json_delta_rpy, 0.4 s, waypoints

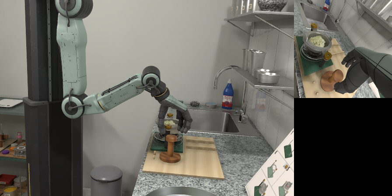R 339 318 1055, 0 0 -100, 21 98 0, 71, tips 19 11 149, 27 101 150, 5 101 150, -16 102 146. Base. Camera 1224 -585 1466, -74 63 -22, 64 77 5

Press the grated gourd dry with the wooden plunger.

{"arm": {"position": {"x": 1.4, "y": -0.2, "z": -30.0}, "grip": 0.57, "thumb": {"thumb_x": 0.0, "thumb_y": 1.0, "thumb_z": 0.0}, "index": {"index_x": 0.0, "index_y": -2.1, "index_z": 0.0}, "middle": {"middle_x": 0.0, "middle_y": -1.0, "middle_z": 0.0}, "ring": {"ring_x": 0.0, "ring_y": -2.0, "ring_z": 0.0}}}
